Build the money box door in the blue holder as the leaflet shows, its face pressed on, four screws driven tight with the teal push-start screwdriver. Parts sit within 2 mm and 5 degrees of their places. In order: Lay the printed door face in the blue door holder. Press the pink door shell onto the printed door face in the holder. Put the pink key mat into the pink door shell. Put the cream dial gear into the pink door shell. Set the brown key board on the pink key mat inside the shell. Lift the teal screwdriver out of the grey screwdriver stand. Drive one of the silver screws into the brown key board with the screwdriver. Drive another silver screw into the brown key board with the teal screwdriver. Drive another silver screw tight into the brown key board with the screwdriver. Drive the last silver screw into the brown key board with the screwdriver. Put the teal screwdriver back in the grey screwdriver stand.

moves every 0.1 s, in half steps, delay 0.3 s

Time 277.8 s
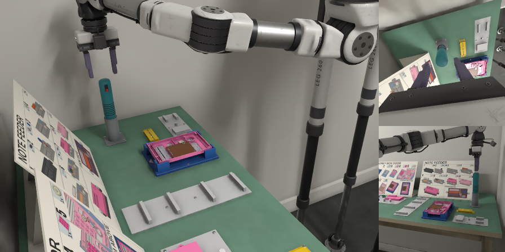C529 R433586495500600500591500541058e509545449

R500568496
R501572497
R500566500502498499500
R500550500
R500534500500500500500
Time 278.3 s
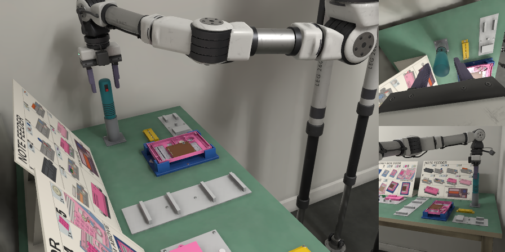C529 R433601494501600500591499541058e508552446

R500516500
hold
hold
R500500500500500500460
R500500500500500500460
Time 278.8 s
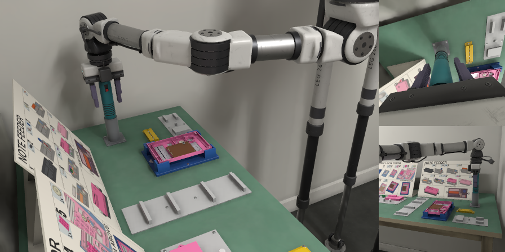C529 R433610494501600500591499541058e508556445

R500500500500500500460
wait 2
R500500500500500500460
R500500500500500500490
R500500500500500500490
R500500500500500500490
hold
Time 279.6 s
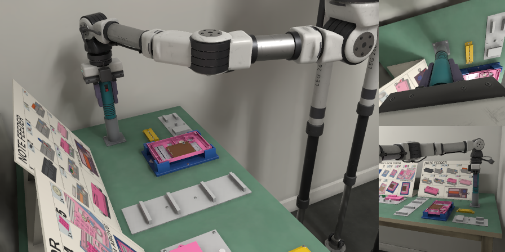C529 R433610494501600500591499541035e508556445

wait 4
R500482500
R500460500
R500436500
R501422502
R503416501
R510420498
R539444494
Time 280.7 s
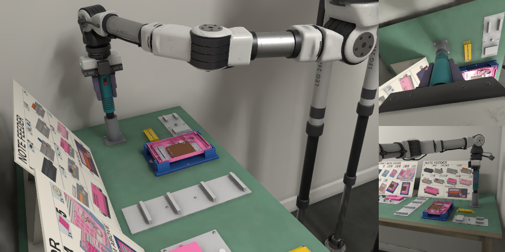C529 R433600494501600500591499541035e509550446

R571476489
R586510487
R587536489e529530422
R583554490
R578558490
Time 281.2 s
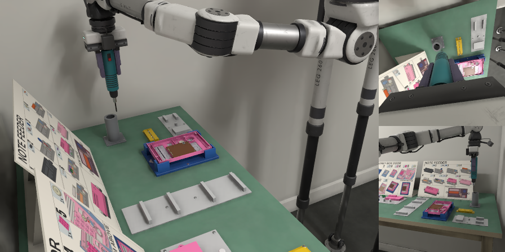C529 R443586493500600500591500541035e513545435

R564556492
R548552494
R525542498
R509528500
R503516501
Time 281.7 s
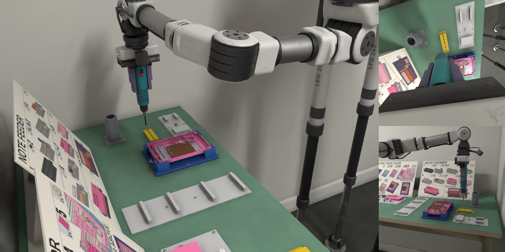C529 R463600490500600500591500541035e520554420

R500508500
hold
hold
hold
hold
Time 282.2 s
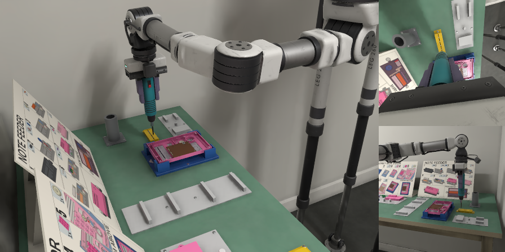C529 R465606490501600500591499541035e520556419

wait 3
R500504500
R500508500
R500506500
R500502500
R502500499
hold
hold
